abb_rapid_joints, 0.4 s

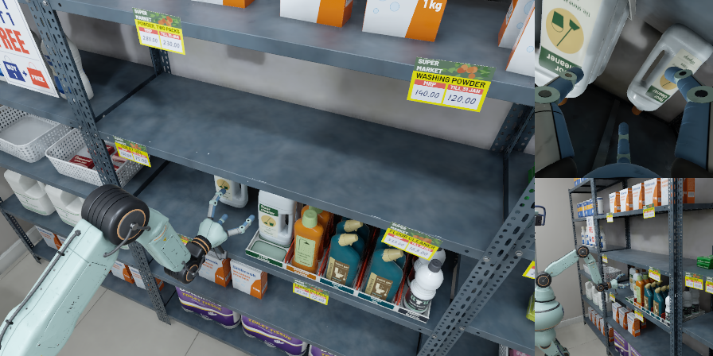R joints 10 49 113 -4 -78 -86, 670 -109 144, 99 -11 0, 11 99 3, 124, tips 0 -70 147, 61 35 146, -61 35 146. Torso joints 313. Base. Camera -35 -557 1071, 66 30 -69, 42 -91 0
MoveAbsJ [10.5,49.2,113.3,-4.3,-77.6,-86.4], vmax, fine, tool0;
g_MoveTo 124.1;
Set_thumb [0.0,-69.5,146.7];
Set_index [60.9,34.9,146.4];
Set_middle [-61.2,34.8,146.3];
Set_torso [313.2];
Set_base [0.0,0.0,0.0];

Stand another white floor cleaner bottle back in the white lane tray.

MoveAbsJ [-0.9,49.7,110.9,7.9,-75.4,-90.7], vmax, fine, tool0;
g_MoveTo 123.8;
Set_thumb [0.0,-69.5,146.8];
Set_index [60.8,34.7,146.4];
Set_middle [-61.1,34.7,146.3];
Set_base [-0.1,-0.1,0.0];
